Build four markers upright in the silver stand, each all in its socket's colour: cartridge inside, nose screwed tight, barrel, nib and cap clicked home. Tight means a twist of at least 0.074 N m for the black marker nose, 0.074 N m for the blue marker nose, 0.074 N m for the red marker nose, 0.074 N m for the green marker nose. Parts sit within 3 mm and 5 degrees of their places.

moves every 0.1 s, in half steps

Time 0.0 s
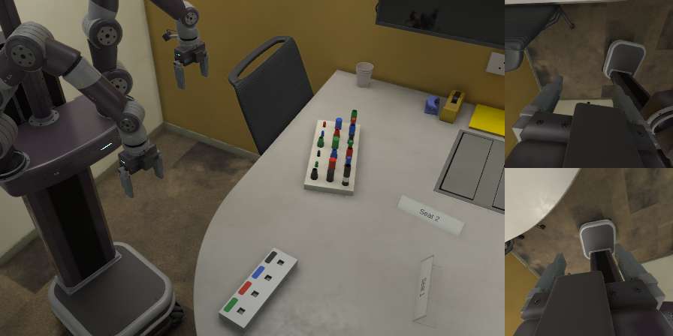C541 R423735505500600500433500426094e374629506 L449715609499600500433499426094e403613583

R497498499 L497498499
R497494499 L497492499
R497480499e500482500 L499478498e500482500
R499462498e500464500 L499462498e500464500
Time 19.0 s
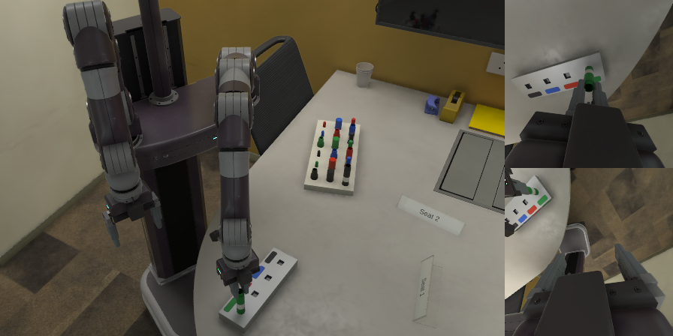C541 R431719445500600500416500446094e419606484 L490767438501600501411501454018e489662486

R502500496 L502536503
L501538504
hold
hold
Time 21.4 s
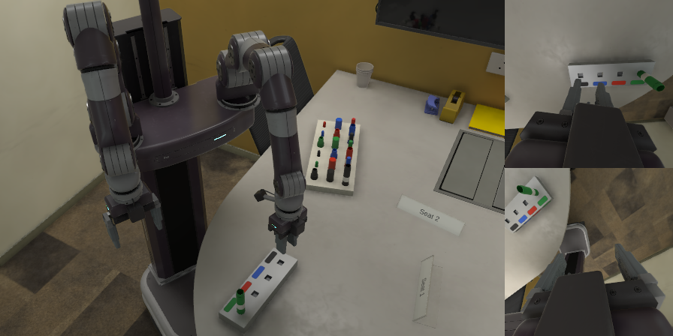C541 R431719444500600500416500446094e418606484 L523757469500600501426500433030e510640499

L575504590502486499500
L572504589502488499500
L571504592500488500500
L570502593500486500500
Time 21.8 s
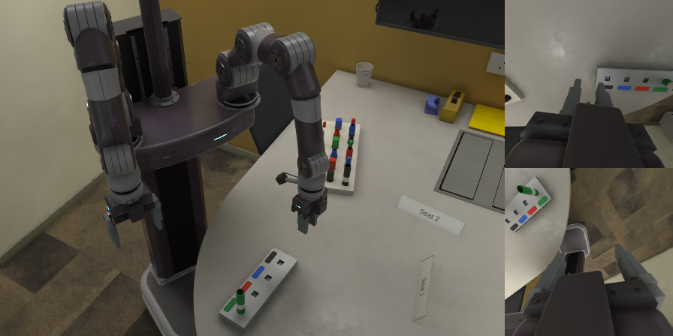C541 R431719445500600500416500446094e418606484 L538758487499600500432500426030e523637508

L566502595502486499500
L565502596502486499500
L561504598502486499500
L560504600502486499500
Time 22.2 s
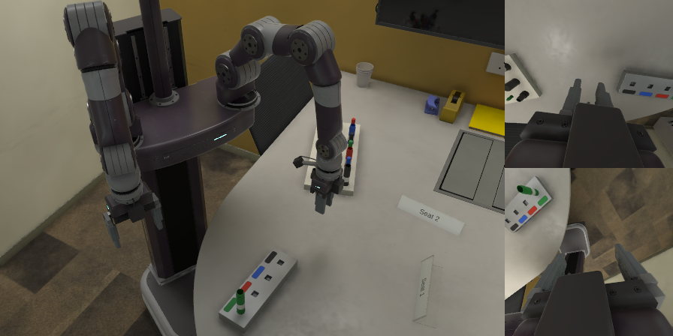C541 R431719445500600500416500446094e418606484 L551759507499600501440500420030e535635519

L556502602502486499500
L555502603502486499500
L552502602502486499500
L550502604502486499500
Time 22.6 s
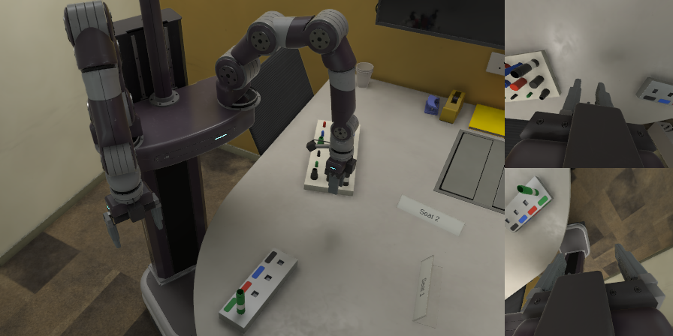C541 R431719445500600500416500446094e418606484 L562760527498600500449499414030e545635534

L547502606502486499500
L545504607502488499500
L542502609502486499500
L540502610502486499500
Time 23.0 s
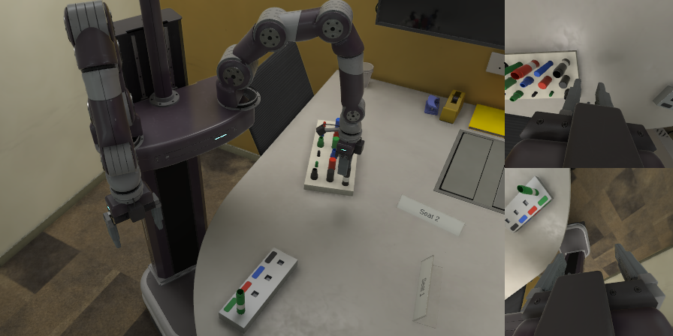C541 R431719445500600500416500446094e418607484 L572760549498600500458499409030e552636551

L538502610502486499500
L535502609503486498500
L532502611503488498500
L530502612502486499500
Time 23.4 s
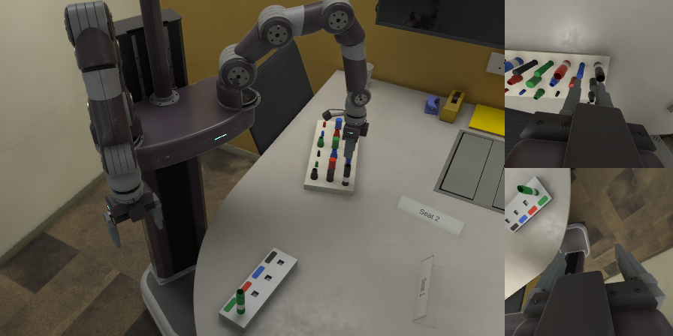C541 R432719445500600500416500446094e418607484 L579761572499600500466500406030e555638568

L527502612502486499500
L525502609502486499500
L519508596503486501500
L514512578503488501500
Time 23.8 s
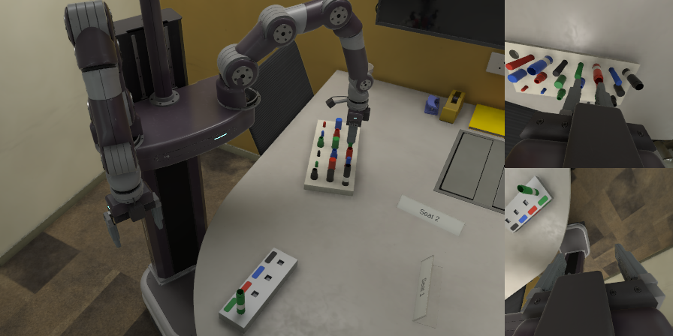C541 R431719445500600500416500446094e418607484 L584763592498600500476500403030e556642583

L507516550502490499500
L503516527502492499500
hold
L501502502502498499500
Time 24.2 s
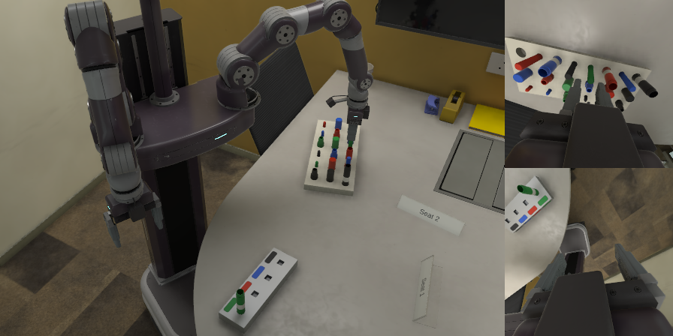C541 R431719445500600500416500446094e418607484 L585765598498600500481500402030e556646587

L500498500
hold
L498498501
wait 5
L496498498
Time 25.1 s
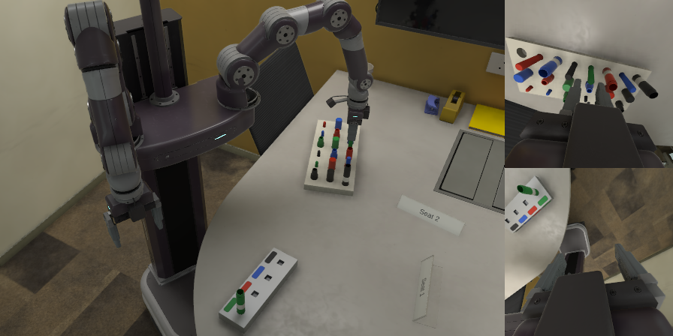C541 R431719445500600500416500446094e418607484 L585765598499600501481501402030e556646587

hold
L496496498
hold
L497498499
hold
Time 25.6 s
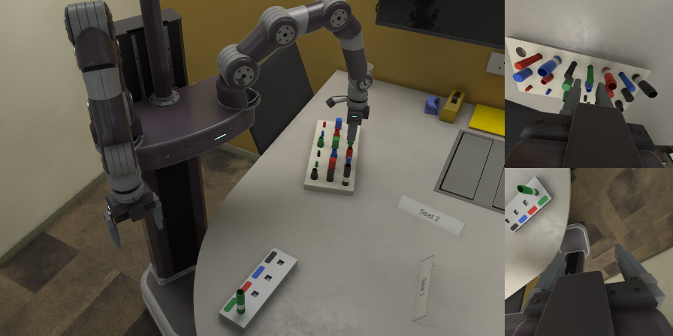C541 R431719445500600500416500446094e418607484 L585765597499600501481501402030e556646587

L498504497
L497510495499500498500
L497518495
L498524497499502498500
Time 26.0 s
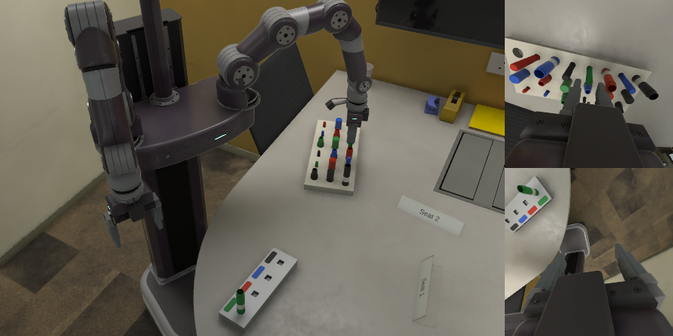C541 R431719445500600500416500446094e418607484 L585768597499600500481500402030e557648587

L499524498
L497516499
L497508499
L497500499
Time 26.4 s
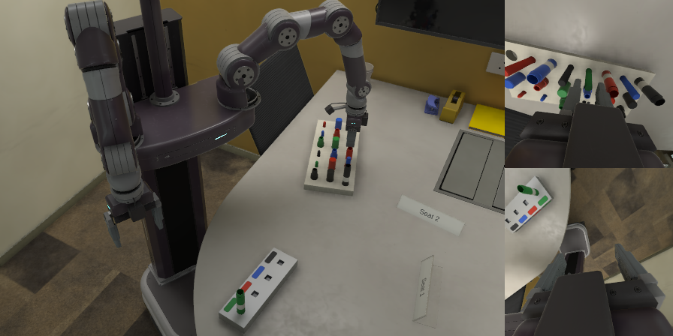C541 R432719445500600500416500446094e418607484 L585772596499600500480500402030e558651587

hold
hold
L498498501500500500470
hold
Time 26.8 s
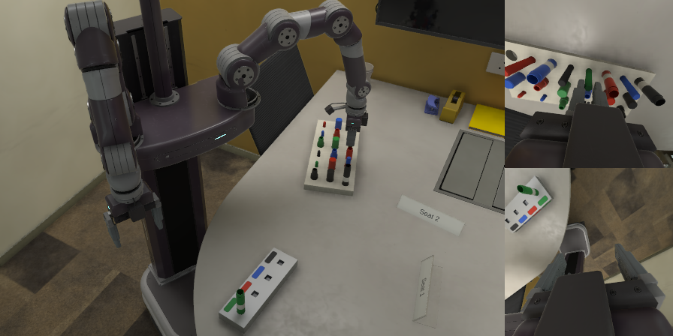C541 R431719445500600500416500446094e418607484 L585772596499600500480500402013e558651587

L497498499
hold
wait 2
L497488499
L497476499
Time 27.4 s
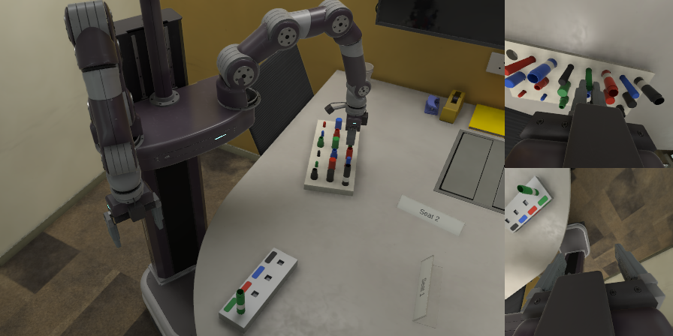C541 R432719445500600500416500446094e418607484 L585771596500600500480500402012e558651587

L500462500
L497452499
L498436497
L497422492
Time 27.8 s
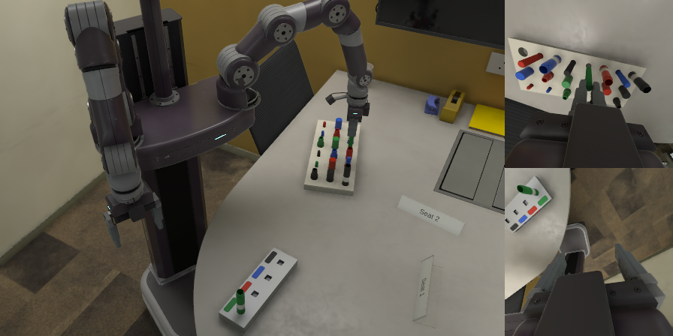C541 R431719445500600500416500446094e418607484 L585759596500600500480500402012e555642586

L494408480500504500500
L490404463500510500500
L486418437498514501500
L481440414498514501500
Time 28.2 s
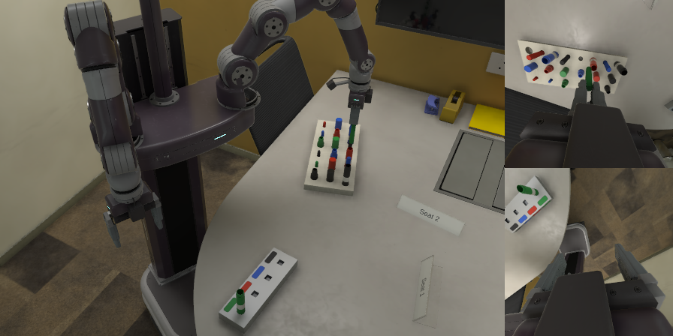C541 R431719445500600500416500446094e418607484 L583742586500600500473500404012e547627579

L476468400498514501500
L473486393498516501500
L470496390498516501500
L467498390498516501500
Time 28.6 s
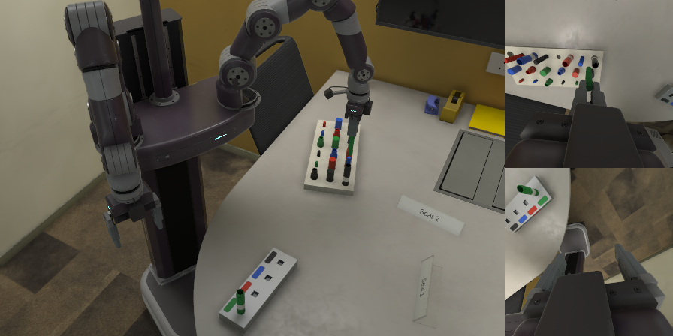C541 R432719445499600500416500446094e419607484 L577739564500600501463501407012e543622566

L462498390498516501500
L462498390497514499500
L459498393497514499500
L456498395498516501500
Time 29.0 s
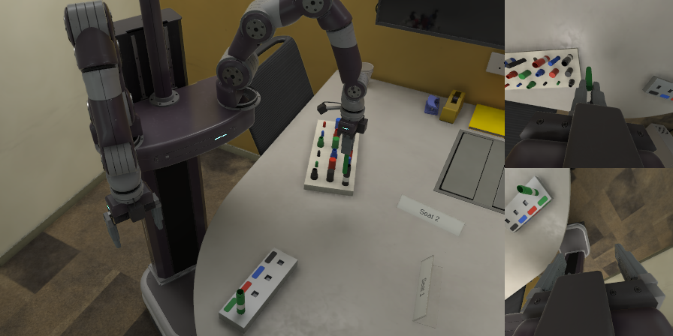C541 R431719445499600500416500446094e419607484 L569739542500600501453501412012e539620552

L453496394498516501500
L451498395498516501500
L450498396497516499500
L446498399497514499500
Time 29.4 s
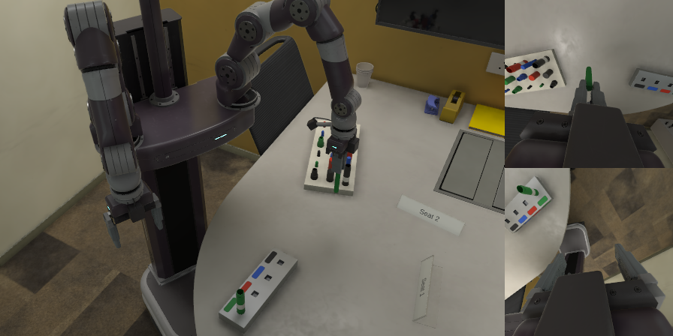C541 R431719445499600500416500446094e419607484 L559738520501600501443502418012e533619538

L445498400498514501500
L443498401497516502500
L439498402497516502500
L436498405498516501500
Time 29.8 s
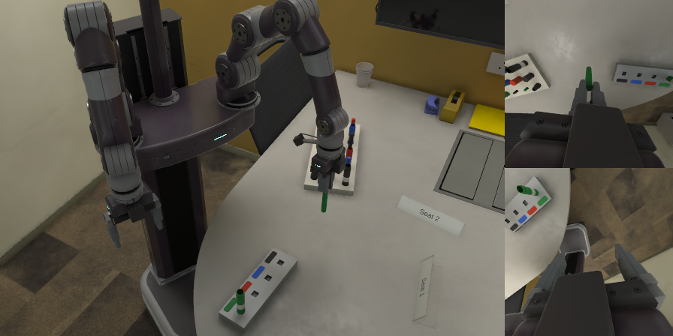C541 R431719445500600500416500446094e418606484 L547738500501600501435501424012e525620526

L436496405498516501500
L432498406498514501500
L431498409498514501500
L428498411498516501500
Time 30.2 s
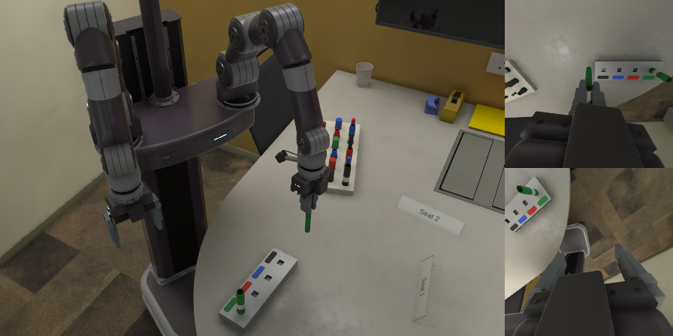C541 R431719445500600500416500446094e418606484 L534738481501600501427502432012e516623516

L426498412498516501500
L425498413498516501500
L421498415497514502500
L421498418497514502500
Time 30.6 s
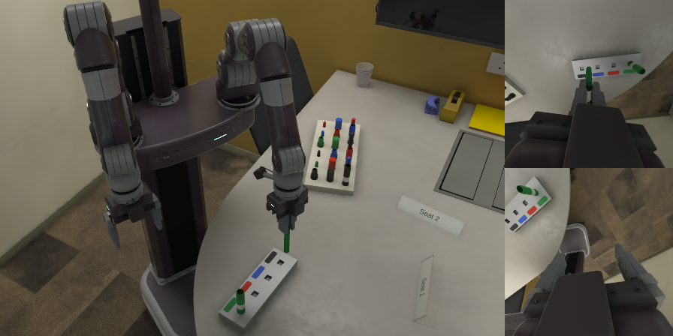C541 R431719444500600500416500446094e418606484 L518737463501600501420501440012e507627507

L420498421498516501500
L419500422498516501500
L415500424498512501500
L418500428498508501500
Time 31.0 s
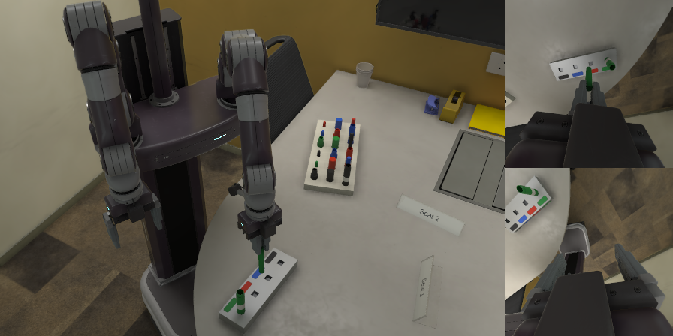C541 R431719444500600500416500446094e418606485 L501737446501600501414501448012e497634499

L428506440
L442512453
L461516471
L478516486
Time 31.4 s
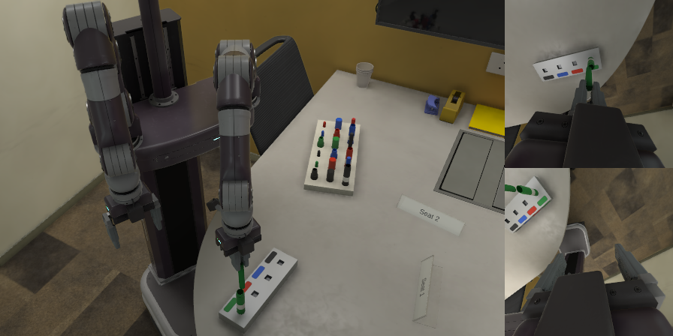C541 R431719444500600500416500446094e418606485 L490740438501600501414501449012e490641493

L492510496
hold
L501498502
hold
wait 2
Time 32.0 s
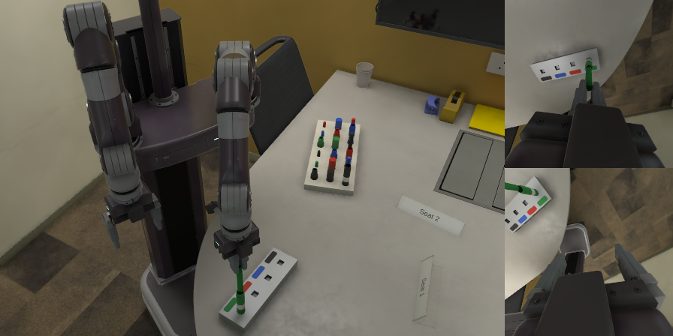C541 R431719444500600500416500446094e418606484 L490741437500600500414501449012e489643493

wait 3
L503498505
hold
hold
L501498504
hold
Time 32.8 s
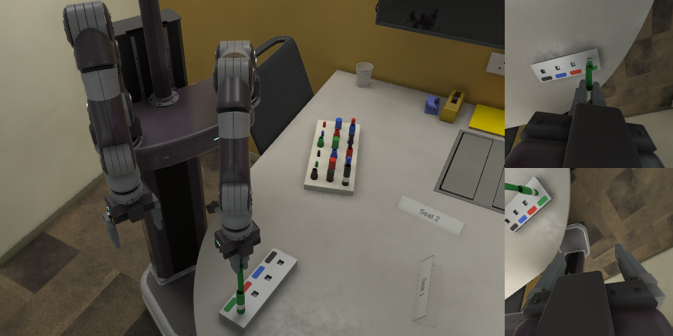C541 R431719444500600500416500446094e418606484 L490741437500600500414501449012e490643493

hold
L499502503
L498506504499500503500
L498510504
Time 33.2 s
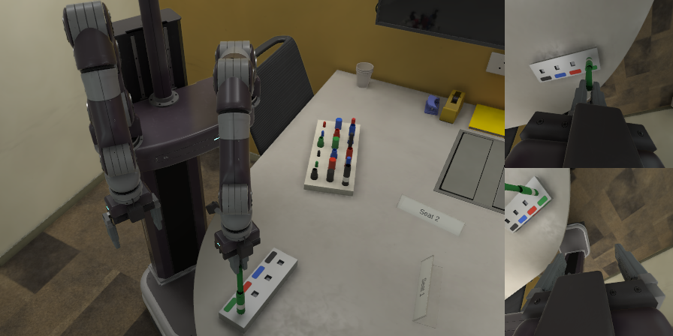C541 R431719444500600500416500446094e418606484 L490742437499600500414500449012e490643493

L499510503
L499510503
L499510503
L499510503
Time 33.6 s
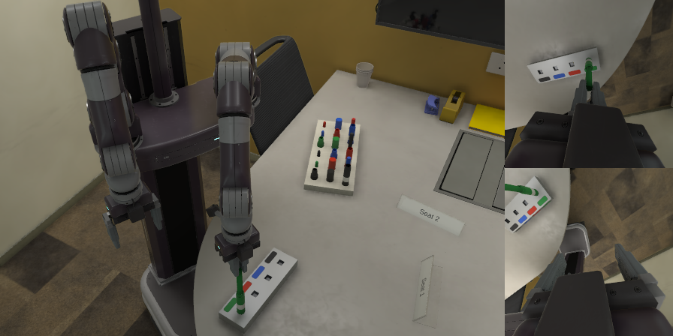C541 R431719444500600500416500446094e418606484 L490745437499600500414500449012e490645492

hold
L502500503
hold
hold
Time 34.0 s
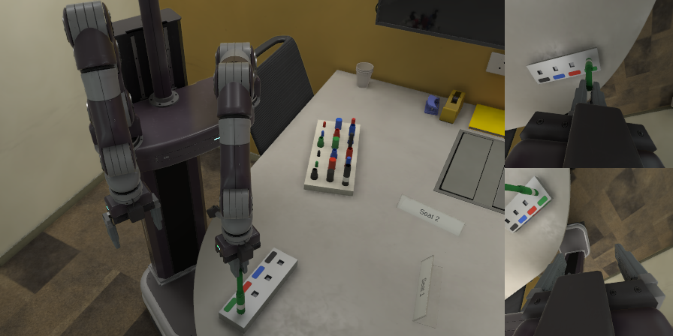C541 R431719444500600500416500446094e418606484 L490745437499600500414499449012e490645492

L499506503
L499518503
L501534504
L501546504
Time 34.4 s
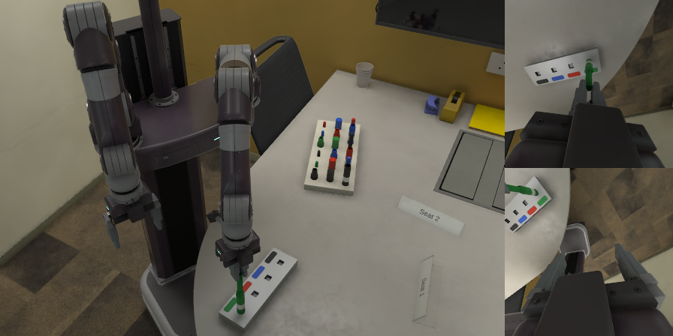C541 R431719444500600500416500446094e418606484 L490751438499600501414500449012e490648491

L501554504
L501554504
L499546503
L499538503
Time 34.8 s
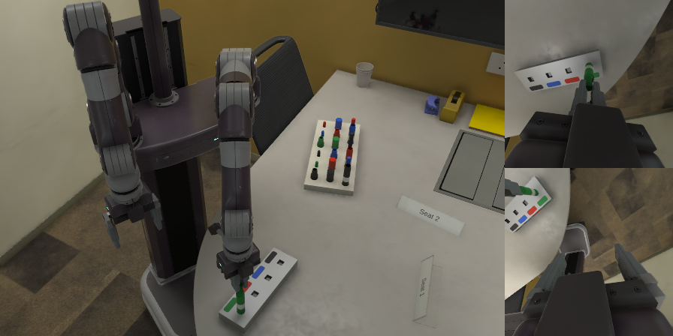C541 R431719444500600500416500446094e418606484 L490762438499600501414500449012e490656488

L499526503
L501516504
hold
hold
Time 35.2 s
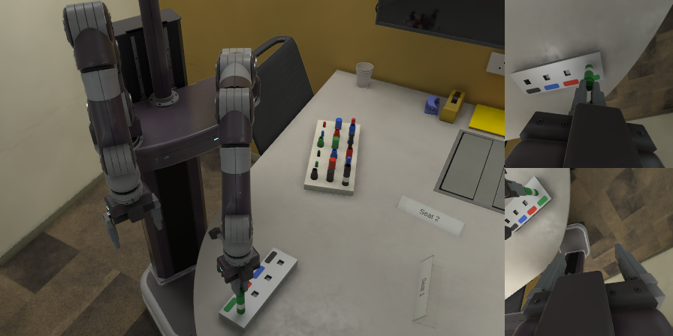C541 R431719444500600500416500446094e418606484 L490765438499600500414499449012e490659488

L501498502
hold
L501498502500500500518
hold
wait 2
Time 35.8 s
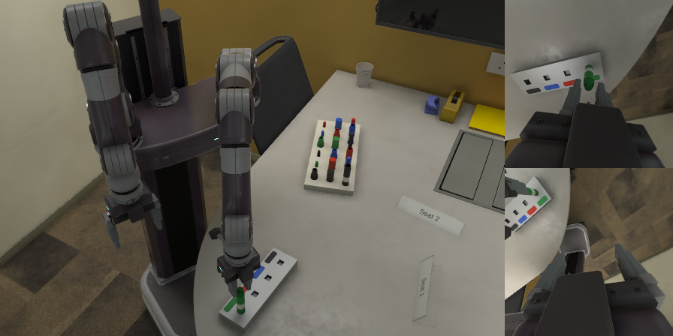C541 R431719444500600500416500446094e418606484 L490765438499600500414500449030e490659488

L501496504500500500507
L501488504
L503478505
L518466512500496500500
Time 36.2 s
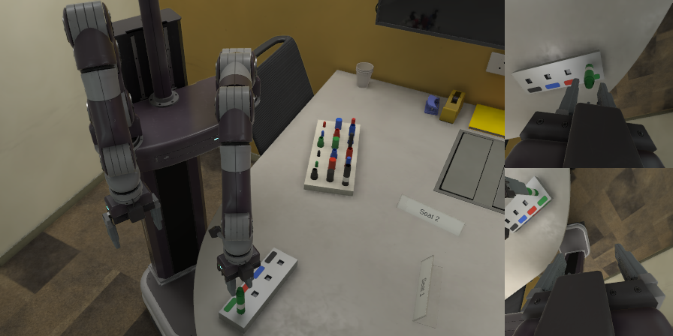C541 R431719444500600500416500446094e418606484 L490763438499600500414500449037e490657488

L537462523500492500500
L563470540500488500500
L581484556500486500500
L590496565500484500500
